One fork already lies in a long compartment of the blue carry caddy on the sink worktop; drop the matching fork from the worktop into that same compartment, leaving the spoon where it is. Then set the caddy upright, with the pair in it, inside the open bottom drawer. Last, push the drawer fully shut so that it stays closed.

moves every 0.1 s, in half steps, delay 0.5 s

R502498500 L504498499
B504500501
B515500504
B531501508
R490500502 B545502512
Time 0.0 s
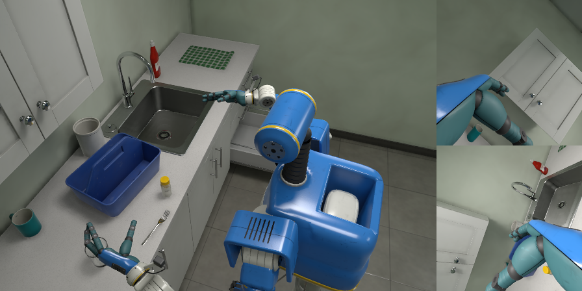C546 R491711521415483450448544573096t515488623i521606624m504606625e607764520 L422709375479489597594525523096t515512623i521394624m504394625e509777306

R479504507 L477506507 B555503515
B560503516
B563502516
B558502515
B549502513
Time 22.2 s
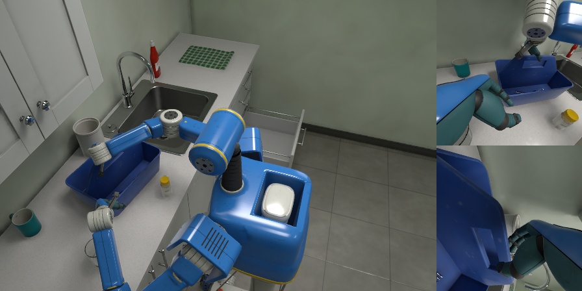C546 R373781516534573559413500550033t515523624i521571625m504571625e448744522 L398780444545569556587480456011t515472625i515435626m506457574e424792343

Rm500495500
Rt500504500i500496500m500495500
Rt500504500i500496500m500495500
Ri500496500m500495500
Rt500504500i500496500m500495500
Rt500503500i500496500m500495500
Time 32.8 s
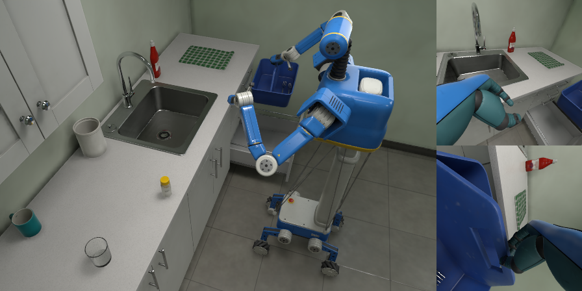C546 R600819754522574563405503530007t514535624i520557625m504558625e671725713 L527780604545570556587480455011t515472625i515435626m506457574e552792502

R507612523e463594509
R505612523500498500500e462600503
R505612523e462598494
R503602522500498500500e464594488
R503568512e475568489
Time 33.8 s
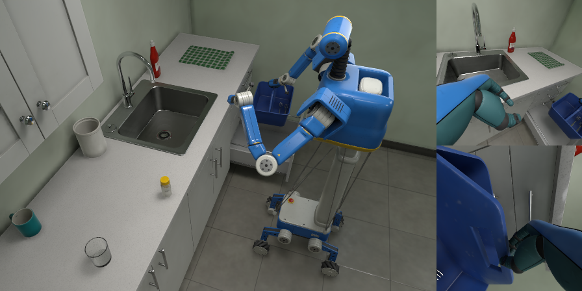C546 R603876768521575563404503528007t514535624i520557625m504558624e653766717 L527781604545570556587480455011t515472625i515435626m506457574e552792502

hold
R499492496
hold
hold
hold
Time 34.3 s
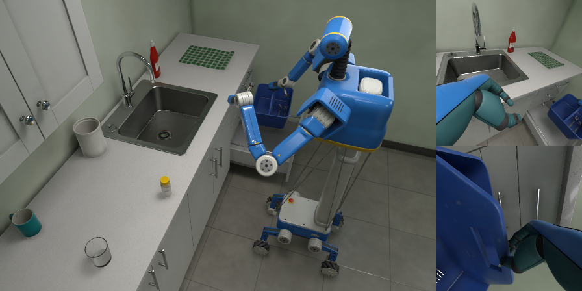C546 R603878768521575563404503528007t514535624i520557625m504558624e653766717 L527780604545570556587480455011t515472625i515435626m506457574e552792502

hold
R502496498 L501500496
R502502498e498508500 L501506496e498510502
R501510496e498518500 L503514495e498518502
R501518496e498524500 L503522495e498526502
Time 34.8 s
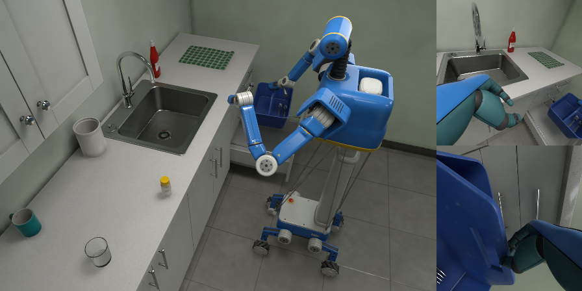C546 R603877768521575563404503528007t514535624i520557625m504557624e653766717 L527781604545570556587480455011t515472625i515435626m506457574e552792502

R500524498e498530500 L501528496e498530502
R502532498e498538500 L501536496e498538502
R501538496e500546500 L501542496e498544502
R501544496e498550498 L501548496e500548500
R501550496e496556499 L501554496e504550499
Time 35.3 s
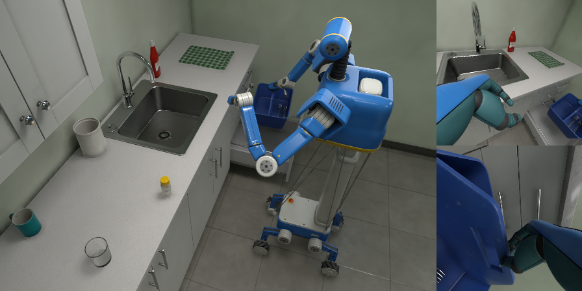C546 R603880768521575563404503528007t514535624i520557625m504557624e653769717 L527783604545570556587480455011t515472625i515435626m506457574e552795502

R501548496e496554499 L503552495e502550500
R501544496e498550500 L503548495e500550502
R500540498e500548500 L501544496e498548502
R502540498e500548500 L501544496e498546502
R502540498e500546500 L501544496e498546502
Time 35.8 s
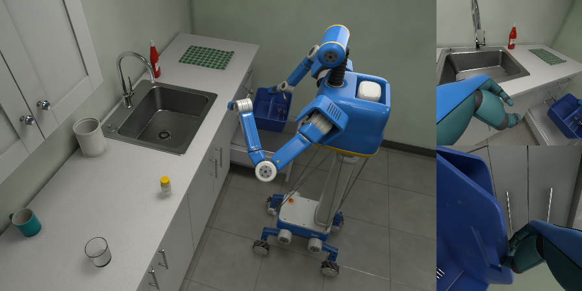C546 R603889769521575563404503528007t514535624i520557625m504557624e653778717 L527792604545570556587480455011t515472625i515435626m506457574e552803502

R502540498e498546500 L503544495e498546502
R500542498e498548500 L501544496e498548502
R502542498e498548500 L501546496e498548502
R501544496e498550500 L502548498e500550502
R501540496e500546500 L502546498e500548502
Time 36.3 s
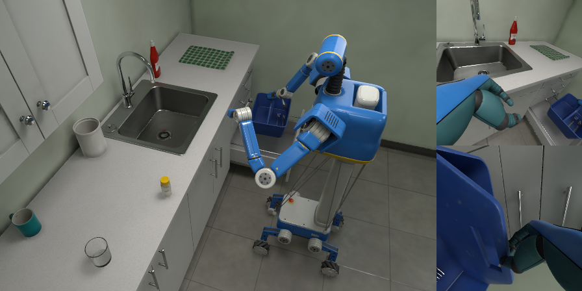C546 R603903768521575563404503528007t514535624i520557625m504557624e653793716 L527806604545570556587480455011t515472625i515435626m506457574e553818502

R501538496e500546500 L503542495e498546502
R502536498e500542502 L501540496e496544501
R502540498e498546500 L501544496e498546500
R500540498e498546500 L501544496e498546502
R500542498e498550500 L501546496e500548502
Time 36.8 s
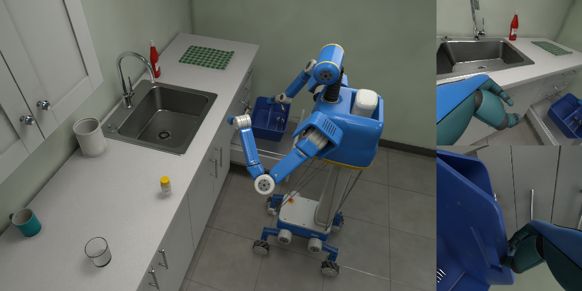C546 R603913768521575563404503528007t514535624i520557625m504557624e653802716 L527816604545570556587480455011t515472625i515435626m506457574e553827502

R502542498e500548500 L503544495e498548502
R502542498e500548500 L503546497e500550502
R502540498e498546500 L502544498e498548502
R500538498e498544500 L502542498e498546502
R500538498e500544500 L501542496e498544500
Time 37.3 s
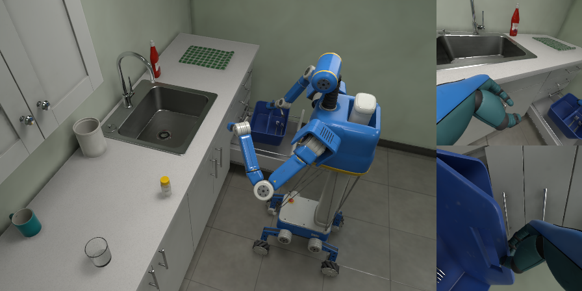C546 R603926768521575563404503528007t514535624i520557625m504557624e653816716 L527829604545570556587480455011t515472625i515435626m506457574e553841502

R502540498e500546500 L501544496e500546500
R503540495e500546500 L501544496e498546500
R501540496e498546500 L501544496e498548502
R500540498t502527489m500491496e498546500 L501544496e498548502
R500540498e498548500 L502544498e498548502
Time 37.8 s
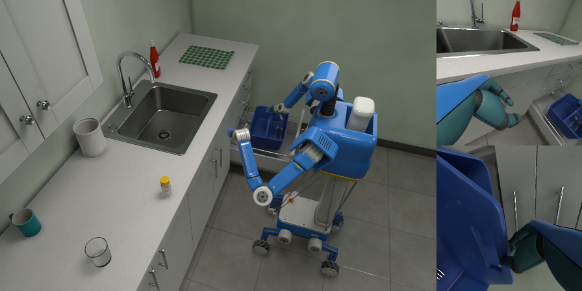C546 R603936768521575563404503528007t514535624i520557625m504557624e653825716 L527839604545570556587480455011t515472625i515435626m506457574e553850502

R502540498e500546500 L502544498e498546502
R502540498e500546500 L502542498e498546502
R502540498e500546500 L501544496e500546500
R500542498e498548500 L501546496e500548500
R500542498e498548500 L501546496e500548500
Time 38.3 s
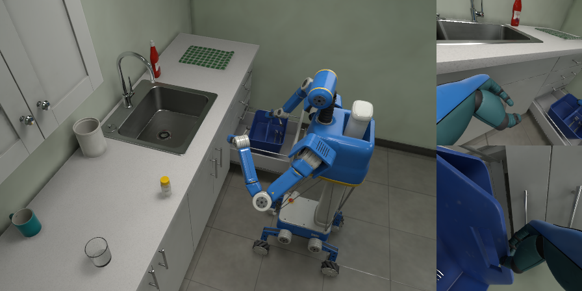C546 R603949768521575563404503528007t515535624i520557625m504558625e653839716 L527852604545570556587480455011t515472625i515435626m506457574e553864502

R500540498e500546500 L502544498e498548502
R502540498e500546500 L502544498e498548502
R502540498e500546500 L502544498e498546502
R502538498e500544500 L501542496e498546500
R500534498e500540502 L501538496e497544503
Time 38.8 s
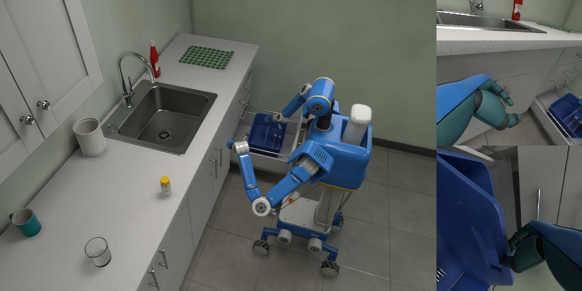C546 R603960768521575563404503528007t515535624i520557625m504557624e653850716 L527863604545570556587480455011t515472625i515435626m506457574e553875502

R500528498e503534503 L501532496e493542504
R500520498e500528502 L502524498e495532503
R502516498e500520500 L502518498e497522503
R502506498 L502510498e500512502
hold
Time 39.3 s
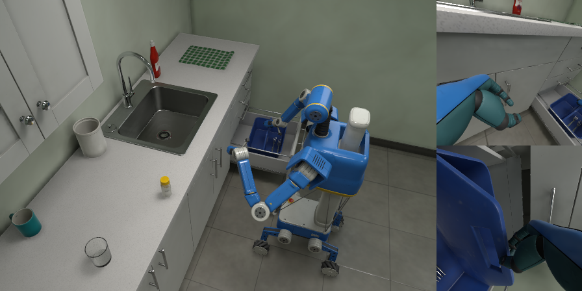C546 R603971768521575563404503528007t515535624i520557625m504557624e653861716 L527875604545570556587480455011t515472625i515435626m506457574e552886502

hold
hold
hold
R502500498
R500504498t500527488m500492496
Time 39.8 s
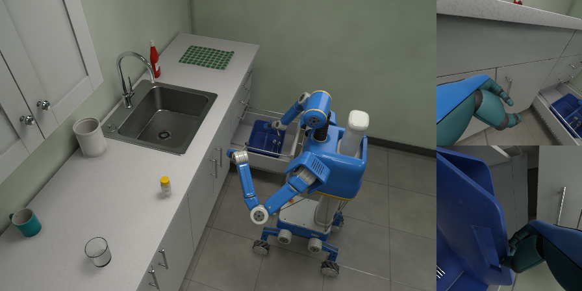C546 R603977768521575563404503528007t515535624i520557625m504557624e653866717 L527880604545570556587480455011t515472625i515435626m506457574e552892502

R500508498
R500508498
R502508498
R502506498m501493497
R500494498
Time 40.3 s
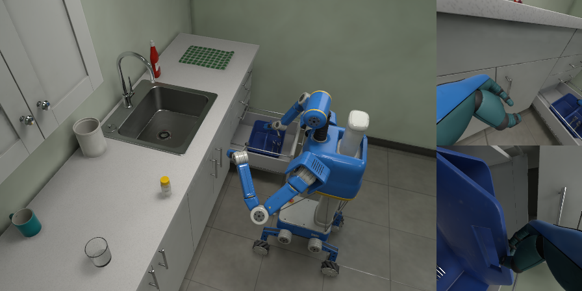C546 R603977768521575563404503528007t515535624i520557625m504557624e653866716 L527880604545570556587480455011t515472625i515435626m506457574e552892502

hold
hold
hold
hold
hold
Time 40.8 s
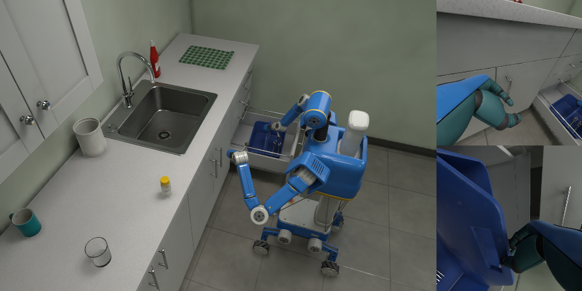C546 R603980768521574564404503528007t514535624i520557625m503558625e652869716 L527880604545570556587480455011t515472625i515435626m506457574e552892502

Rt501525490
R502496500t500513496i501492497m501496499
Rt500499500i500501500m500501500
Rt500498500i500503500m500502500
Rt500496500i499504500m499504500
Rt500493500i500507500m500507500
hold
Rt501497500i501503500m501504500
hold
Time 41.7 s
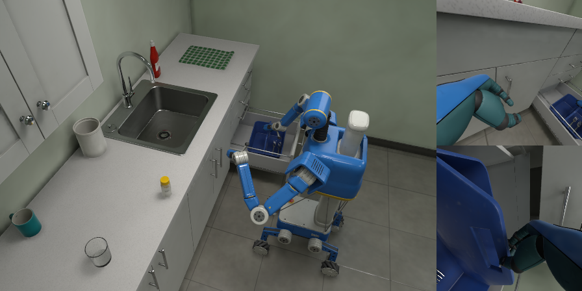C546 R603979768521574563404503528011t514533624i520559625m503559625e652868716 L527880604545570556587480455011t515472625i515435626m506457574e552892502

Rm501500500
hold
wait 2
Ri501500500
hold
R500498498
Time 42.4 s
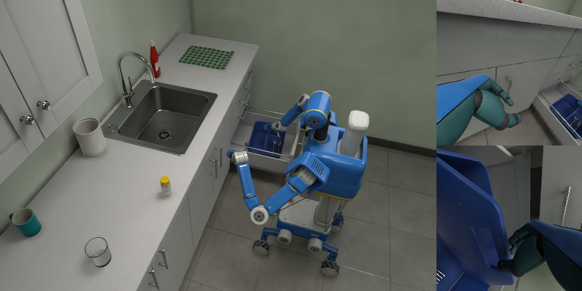C546 R603980768521575563404503528023t515528624i521565625m504566625e652868716 L527880604545570556587480455011t515472625i515435626m506457574e552892502

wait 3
R509452496502494500500
R517408492502488500500
R524378490504484499500
R528382479504482499500
R539404464505476497500
R550426448505472497500
R562452428507466494500
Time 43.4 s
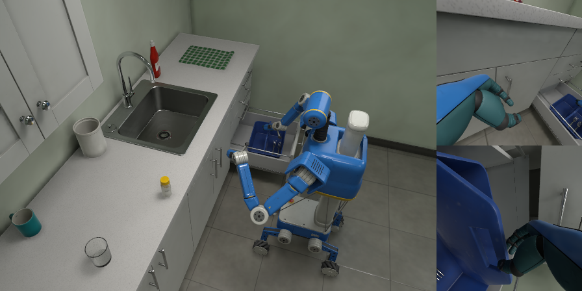C546 R604972768519574565403503524023t515528624i522565625m504566625e656862717 L527880604545570556587480455011t515472625i515435626m506457574e552892502

R567474415507462496500
R571492406507460494500
R573498405507460496500
R572500403507462496500
R576498403509462496500
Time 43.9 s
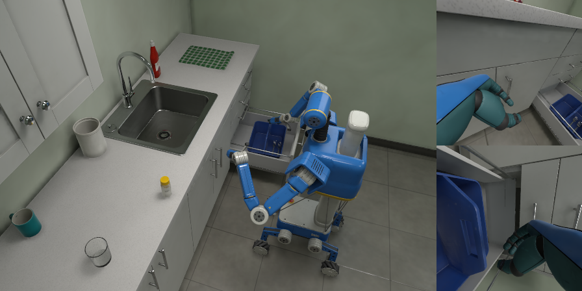C546 R613951758506571570400505504023t515528624i522565625m504566625e669839716 L527880604545569556587480455011t515472625i515435626m506457574e552892502

R572498403507462494500
R573498405507460494500
R574498403507460494500
R576500403509460496500
R574500403509460496500
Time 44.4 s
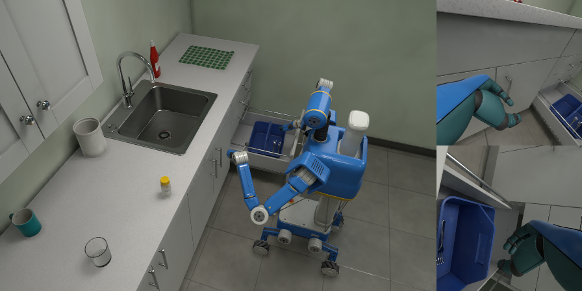C546 R630950735485566573405510472023t515528624i522565625m504566625e675833713 L527880604545570556587480455011t515472625i515435626m506457574e552892502

R571500408507460496500
R566508413507462494500e505526503
R562522420507460494500e507542503
R545546438509460496500e507562503
R537570455509462494500e506576501 Le498504502
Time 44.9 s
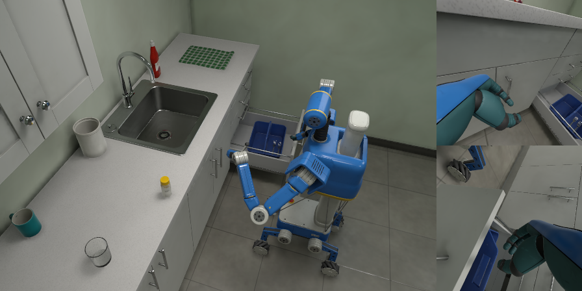C546 R647950712464562569419516443023t515528624i522565625m504566625e679834712 L527880604545570556587480455011t515472625i515435626m506457574e552892502

R519594475507464494500
R506600490505468495500
R500572498503480497500
R500530500
hold
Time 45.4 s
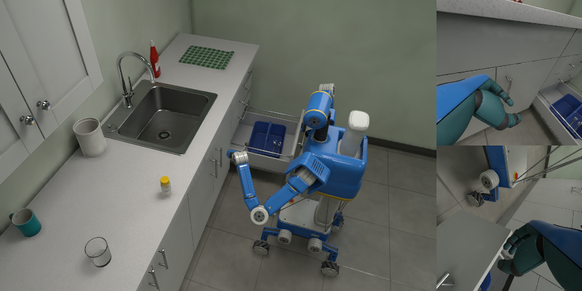C546 R659957696446560559440523423023t515528624i522565625m504566625e681842712 L527880604545569556587480455011t515472625i515435626m506457574e552892502

hold
hold
R470496511
R443496519
R433496522
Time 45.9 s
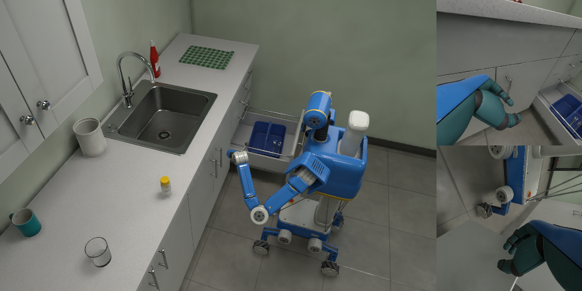C546 R661973693438560551456527414023t515528624i522565625m504566625e681859712 L527880604545570556587480455011t515472625i515435626m506457574e552892503

R444498517500498500500
R451498517
R447496518
R423496530
R406496536m499502502
